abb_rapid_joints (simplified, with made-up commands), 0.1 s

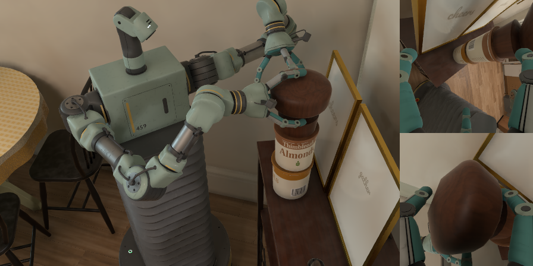R joints 83 -11 -44 90 -133 71 -11, 446 303 1346, 13 97 -22, -3 -22 -98, 126, tips 0 -75 146, 59 35 147, -60 36 147. L joints 122 102 -57 136 -104 118 -14, 273 400 1257, 68 -20 -70, 67 -20 71, 142, tips 0 95 138, 82 -48 138, -82 -47 139. Torso joints 400. Camera 1167 -249 2049, -69 27 -67, 43 90 -8
T_ROB_R: MoveAbsJ [82.9,-11.3,-44.1,89.7,-132.7,70.9,-11.0], v10, fine, tool0;
T_ROB_R: g_MoveTo 126.0;
T_ROB_R: Set_thumb [0.0,-74.7,146.2];
T_ROB_R: Set_index [59.1,35.3,146.9];
T_ROB_R: Set_middle [-59.7,35.6,146.7];
T_ROB_L: MoveAbsJ [121.6,101.9,-56.6,135.6,-103.5,117.8,-14.1], v10, fine, tool0;
T_ROB_L: g_MoveTo 142.1;
T_ROB_L: Set_thumb [0.0,94.6,138.4];
T_ROB_L: Set_index [82.2,-47.6,138.3];
T_ROB_L: Set_middle [-81.6,-47.3,139.0];
Set_torso [399.7];

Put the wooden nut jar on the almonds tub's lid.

T_ROB_R: g_MoveTo 128.4;
T_ROB_R: Set_thumb [0.0,-72.5,146.3];
T_ROB_R: Set_index [62.3,36.2,146.9];
T_ROB_R: Set_middle [-62.5,36.4,146.6];
T_ROB_L: Set_thumb [0.0,94.5,138.4];
T_ROB_L: Set_index [82.5,-47.7,137.8];
T_ROB_L: Set_middle [-82.1,-47.4,138.5];
